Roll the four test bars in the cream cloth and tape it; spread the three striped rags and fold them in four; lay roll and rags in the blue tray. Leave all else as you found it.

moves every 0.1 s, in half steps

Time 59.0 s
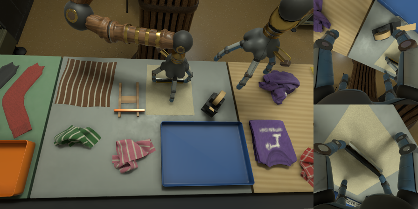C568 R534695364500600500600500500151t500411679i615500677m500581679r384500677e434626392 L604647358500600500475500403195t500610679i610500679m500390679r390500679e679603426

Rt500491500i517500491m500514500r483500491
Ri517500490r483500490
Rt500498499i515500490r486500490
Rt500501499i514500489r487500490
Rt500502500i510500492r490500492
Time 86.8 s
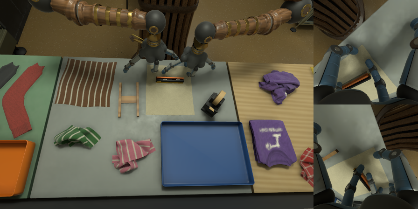C568 R508689380500600500595500532195t500359658i545500679m500640660r481500681e406612398 L559697380500600501599499514195t500642658i544500678m500360660r488500678e657619412

R499522502r505500498 L502504501r489499505
R499520502r505500498e503508508 Lr490499505
R499516502r504500498 L500504500
R499512502 Lr492500505
Lr492500504
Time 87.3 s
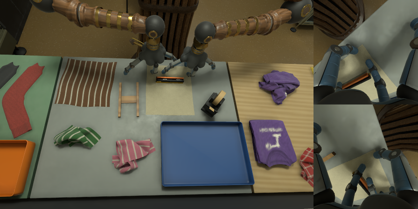C568 R508694380500600500595500532195t500359658i545500679m500640660r487500679e406613400 L559697380501600500599499514195t500642658i544500678m500360660r488500679e657619412

R502502501 Lr493500504
L501504503r492500504
hold
R499498502 Li494500501r491500504
hold
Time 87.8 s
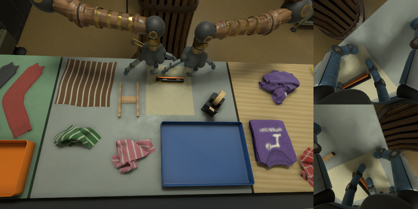C568 R508694380500600500595500532195t500359658i545500679m500640660r487500679e407613400 L559697380501600500599499514195t500642658i544500679m500360660r488500679e658619412

Li494500501
Li494500501r492501504
Li494500501
Li494500501r493501503
Li494500501r494501503
